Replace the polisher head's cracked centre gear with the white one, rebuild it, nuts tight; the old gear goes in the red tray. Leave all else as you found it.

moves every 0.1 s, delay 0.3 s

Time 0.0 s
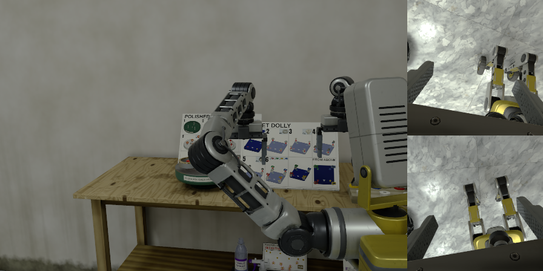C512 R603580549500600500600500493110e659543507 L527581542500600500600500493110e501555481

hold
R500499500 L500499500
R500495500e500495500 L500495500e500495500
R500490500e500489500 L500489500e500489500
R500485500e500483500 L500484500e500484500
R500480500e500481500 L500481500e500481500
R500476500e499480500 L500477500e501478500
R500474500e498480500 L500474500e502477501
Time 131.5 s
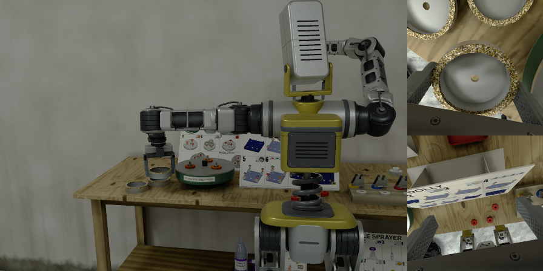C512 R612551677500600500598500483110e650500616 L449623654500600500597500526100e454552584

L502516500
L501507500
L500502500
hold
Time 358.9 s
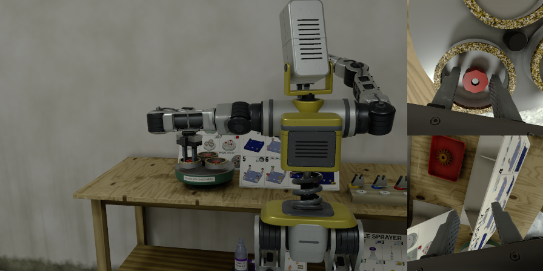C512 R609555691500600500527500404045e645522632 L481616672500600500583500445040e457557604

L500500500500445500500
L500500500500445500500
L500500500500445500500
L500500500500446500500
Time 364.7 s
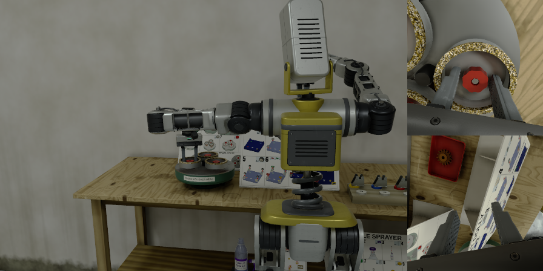C512 R609555691500600500527500404045e645522632 L481617672500600500400500491041e457557604

L499484500500491500500
L494475501500487500500
L487470502500485500500
L476469504500483500500
L467469507500483500500
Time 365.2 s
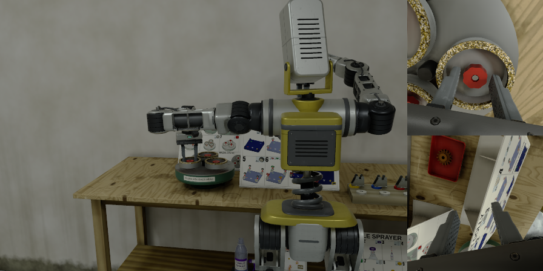C512 R609555691500600500527500404045e645522632 L481613672500600500401500484041e457556604

L461469508500483500500
L458471509500483500500
L458472509500483500500
L460473508500484501500
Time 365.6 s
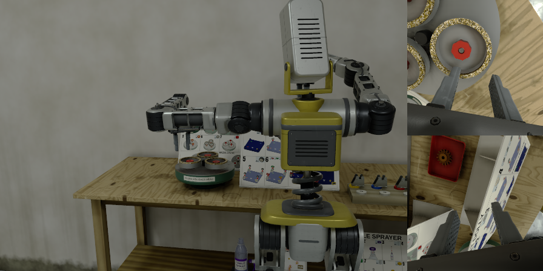C512 R609555691500600500527500404045e645522632 L471600674500600500408500461041e457554603

L468478506499487501500
L477485504499491501500e506497516
L488492503500496501500
L496497501
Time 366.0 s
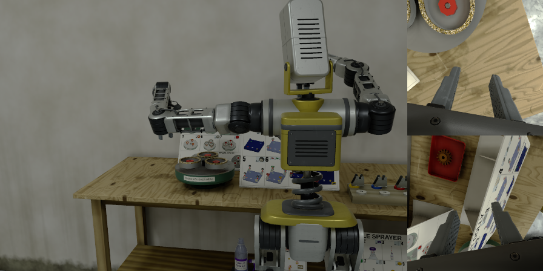C512 R609555691500600500527500404045e645522632 L453587678501600501421501438041e460558610

hold
hold
hold
hold
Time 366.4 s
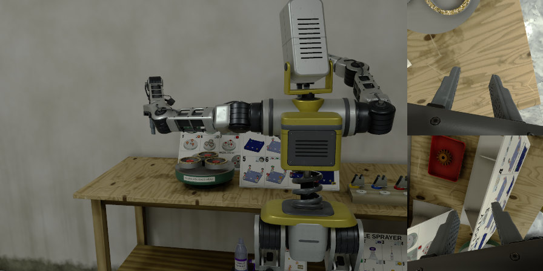C512 R609555691500600500527500404045e645522632 L447583679500600500426500432041e461557614

hold
hold
hold
hold
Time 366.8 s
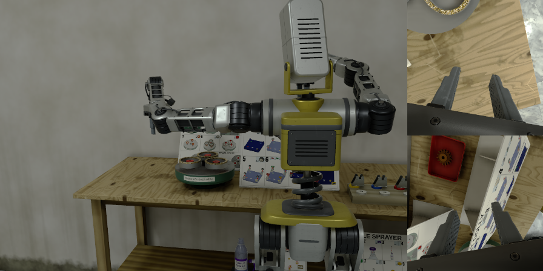C512 R609555691500600500527500404045e645522632 L447583679500600500426500432041e461557614

hold
hold
hold
hold
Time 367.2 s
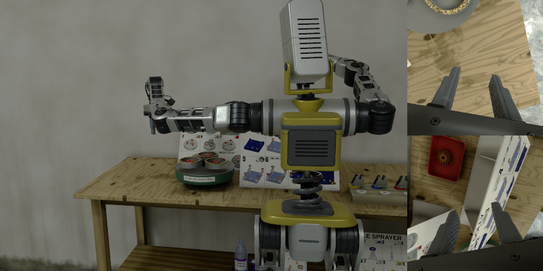C512 R609555691500600500527500404045e645522632 L447583679500600500426500432041e461557614

done
